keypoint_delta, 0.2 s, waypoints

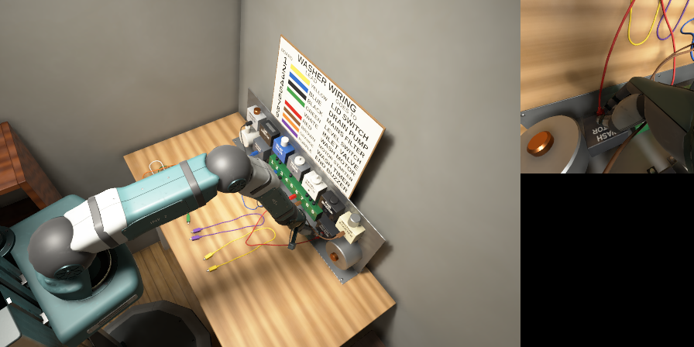R 272 1067 543, 88 46 -8, -35 77 53, 0, tips 16 36 124, 17 56 126, 7 45 63. Base. Camera 1134, 6 80 59, 100 -7 0

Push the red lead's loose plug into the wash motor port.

R502499500501500501501500502t502522491i504476489m500499500 B500500499
